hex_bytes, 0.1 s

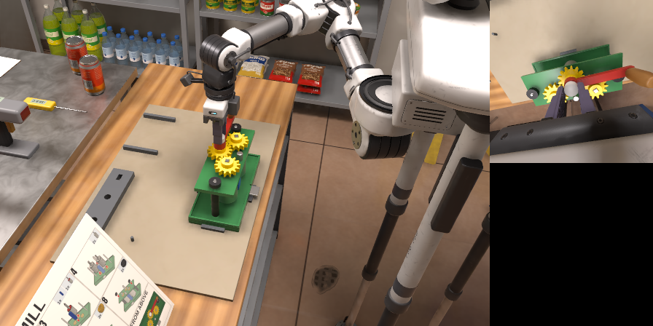R -41 737 890, 0 100 -1, 22 1 97, 25. Base. Camera 938, 2 68 73, 100 -3 0

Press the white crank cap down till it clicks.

800800800800800800753800800800
